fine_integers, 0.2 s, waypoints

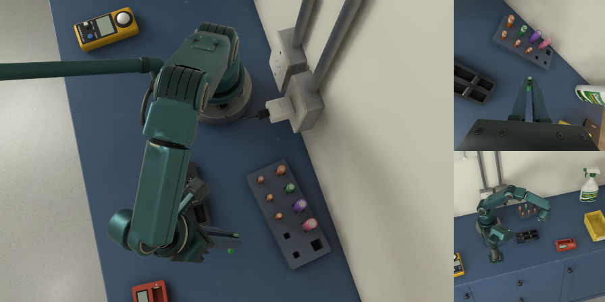R 318 -63 947, 16 57 -81, 83 37 42, 9. Camera 373 -89 1701, -27 8 -96, 28 96 0
31838,-6321,94749,-14235,-24644,-9049,875

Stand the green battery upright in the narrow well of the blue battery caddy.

33307,-3415,94670,-15574,-22244,-9890,18
